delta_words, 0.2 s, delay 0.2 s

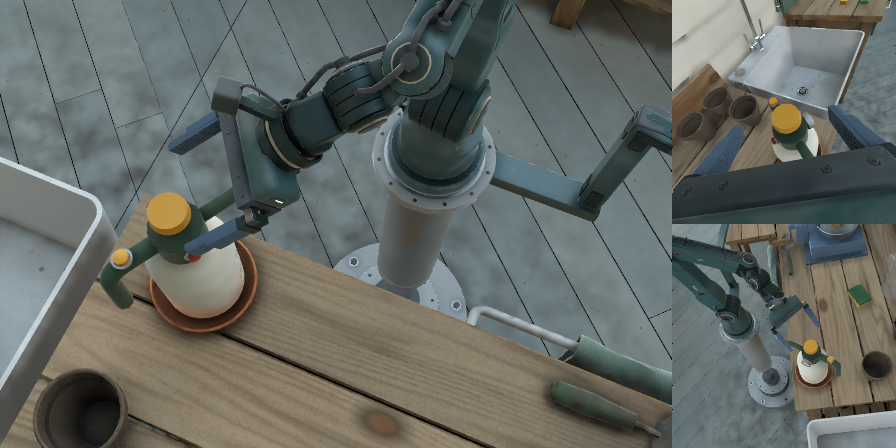R -154 710 321, -80 57 -19, -23 0 97, 110. Camera 1003, 0 93 37, 100 0 0

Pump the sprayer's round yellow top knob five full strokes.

R right 34 up 38 away 8 tipaway 0
